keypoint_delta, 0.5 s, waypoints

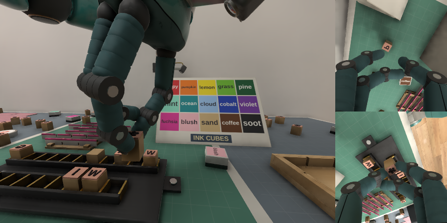R -38 41 120, -25 97 0, -49 -13 -86, 0, tips 0 -14 146, 12 15 147, -12 -11 127. L -11 47 456, 0 100 -1, 21 -1 -98, 7, tips 0 21 145, 12 -19 147, -12 13 126. Base. Camera 124, 0 19 98, 100 0 0

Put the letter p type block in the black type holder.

R487512491498500501498500501t500509496i500491497m500498501 L503515508499501506501500498t500499500i500500500m500500500 B500500500
